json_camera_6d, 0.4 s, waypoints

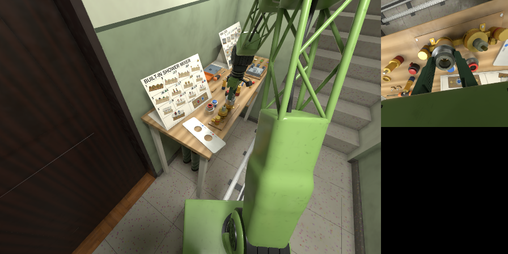R 242 -178 855, 0 65 76, -57 62 -54, 43. Camera 641, 0 -66 -75
{"arm": {"position": [0.242, -0.178, 0.855], "rotation": [0.819, 0.434, -0.376, -0.574, 0.620, -0.535], "gripper": 0.043}}

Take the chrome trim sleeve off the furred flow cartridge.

{"arm": {"position": [0.280, -0.242, 0.838], "rotation": [0.817, 0.438, -0.374, -0.576, 0.618, -0.535], "gripper": 0.034}}
